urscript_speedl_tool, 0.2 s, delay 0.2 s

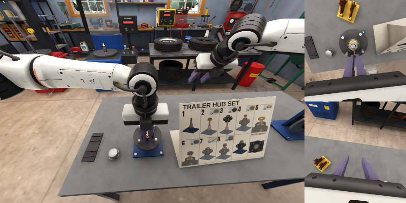R 218 256 440, -3 82 57, 100 0 5, 50. L -19 374 200, 0 100 0, 100 0 3, 8. Base. Camera 1338, 0 67 74, 100 0 0

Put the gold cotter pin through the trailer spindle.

speedl(in_tool([0.000, 0.000, 0.000, 0.00, 0.00, 0.00]), a=5) # right
rq_move(155) # right
speedl(in_tool([0.018, 0.000, 0.000, 0.00, 0.00, 0.00]), a=5) # left
rq_move(244) # left
set_base([0.000, 0.000, 0.00])
